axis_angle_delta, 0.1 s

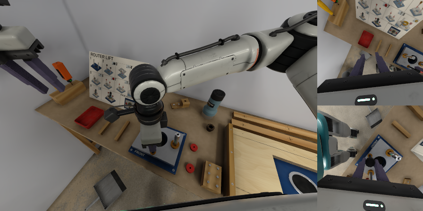R 316 -2 136, 0 0 -100, 100 1 0, 34. L 462 311 300, 20 2 -98, 9 -100 0, 40. Base. Head -6 47. Camera 149 -8 514, 68 -7 -73, -10 -99 0

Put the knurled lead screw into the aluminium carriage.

right position: -0.1 0.0 -0.5; gripper: 2.4
base: 0.0 0.0 0.0
